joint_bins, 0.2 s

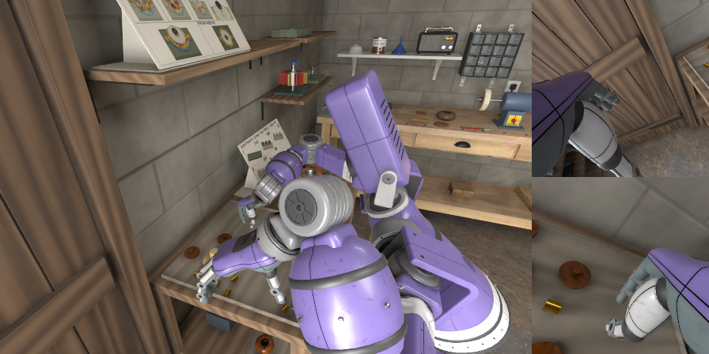R joints 128 43 -98 118 57 -97 108, 524 -165 920, 0 -1 -100, 83 -56 0, 14, tips 15 26 124, 15 67 125, 6 43 74, -10 40 66. L joints 143 79 -51 114 97 -113 35, 370 350 1202, 0 0 -100, -100 0 0, 96, tips 15 12 123, 21 -106 124, 4 -106 125, -13 -107 122. Torso joints 356. Base. Camera 258 654 1592, 20 -85 -49, -98 -22 -2

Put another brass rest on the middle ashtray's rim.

122 108 130 111 123 138 116 37 128 128 128 128 128 128 128 128 128 128 128 128 128 128 128 128 128 128 128 255 128 128 128 128 128 128 128 128 128 128 128 128 128 128 128 128
